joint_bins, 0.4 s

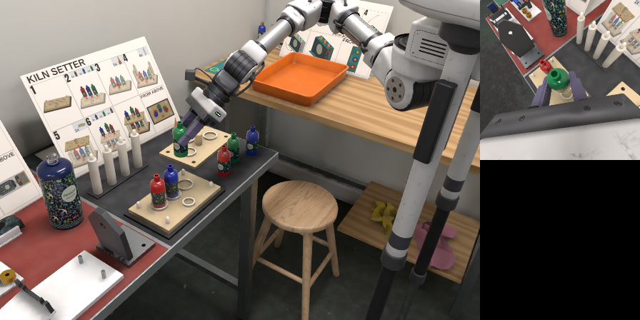R joints 22 108 -98 121 -110 36 45, 620 405 976, 24 68 -69, 95 -32 0, 34. Torso joints 634. Camera -136 999 1564, 56 -60 -57, -72 -69 3

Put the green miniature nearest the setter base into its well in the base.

125 101 107 129 81 129 145 56 127
